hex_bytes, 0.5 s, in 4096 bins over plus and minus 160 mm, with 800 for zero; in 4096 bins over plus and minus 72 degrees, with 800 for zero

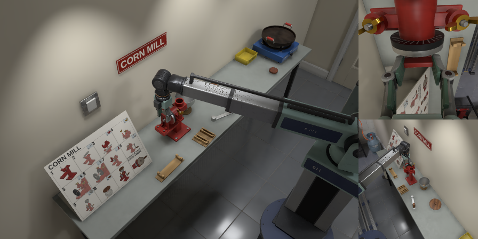R -77 1084 1020, 0 100 0, 74 0 -67, 43. Base. Camera 1275, 0 74 68, 100 0 0

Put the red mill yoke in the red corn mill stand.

8007FD80B800800800648800800800
